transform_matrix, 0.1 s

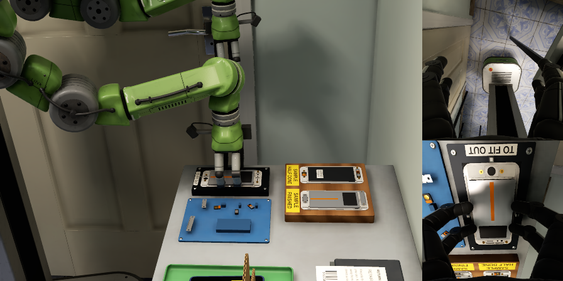R 497 -162 21, 2 0 -100, 20 98 1, 49, tips 18 -33 134, 18 32 134, -18 32 135, -18 -32 135. L 528 115 168, 0 0 -100, 0 -100 0, 126, tips 18 74 147, 18 -74 147, -18 -74 147, -18 74 147. Camera 406 -1282 780, 4 86 -51, 99 -9 -8
right matrix: -0.980 0.196 0.021 0.497 0.196 0.981 0.003 -0.162 -0.020 0.007 -1.000 0.021; gripper: 0.049; thumb: 0.018 -0.033 0.134; index: 0.018 0.032 0.134; middle: -0.018 0.032 0.135; ring: -0.018 -0.032 0.135
left matrix: 1.000 0.000 -0.002 0.528 0.000 -1.000 0.000 0.115 -0.002 0.000 -1.000 0.168; gripper: 0.126; thumb: 0.018 0.074 0.147; index: 0.018 -0.074 0.147; middle: -0.018 -0.074 0.147; ring: -0.018 0.074 0.147

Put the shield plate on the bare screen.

right matrix: -0.980 0.196 0.023 0.496 0.196 0.981 0.002 -0.162 -0.022 0.006 -1.000 0.021; gripper: 0.053; thumb: 0.018 -0.035 0.137; index: 0.018 0.034 0.138; middle: -0.018 0.034 0.138; ring: -0.018 -0.034 0.138
left matrix: 1.000 0.000 -0.001 0.529 0.000 -1.000 0.000 0.115 -0.001 0.000 -1.000 0.168
